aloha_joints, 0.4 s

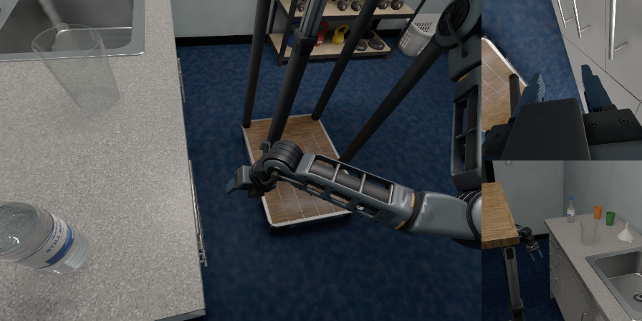R joints 16 70 105 111 117 63 56, 405 -500 242, -21 -31 -93, -11 -94 33, 55. Torso joints 247. Camera 693 -608 858, -52 18 -83, 21 97 8
[0.282, 1.215, 1.833, 1.932, 2.049, 1.091, 0.985, 0.59, 0.247]

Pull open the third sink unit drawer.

[0.227, 1.023, 1.915, 1.729, 2.288, 0.820, 1.070, 0.50, 0.247]
